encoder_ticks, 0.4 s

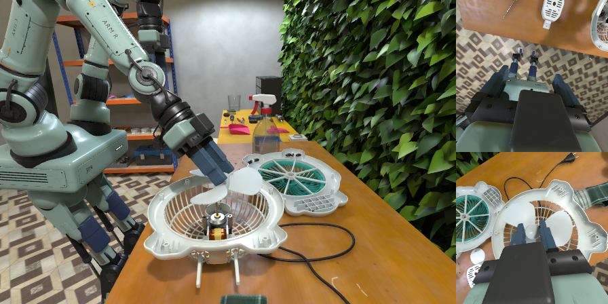R joints -19 27 -43 109 -44 -3 45, 493 -362 916, 61 -21 -77, -34 -94 -1, 32. L joints -45 19 0 95 -18 77 50, 295 -36 1091, 0 0 -100, 0 -100 0, 94. Torso joints 326. Camera 517 -788 1111, -2 94 -34, 100 1 -4
1835,2361,1553,3290,1550,2015,2558,32,1538,2262,2046,3129,1839,2928,2612,94,326

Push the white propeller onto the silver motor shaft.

1785,2408,1460,3322,1521,1942,2618,0,1538,2262,2046,3132,1839,2926,2612,94,326
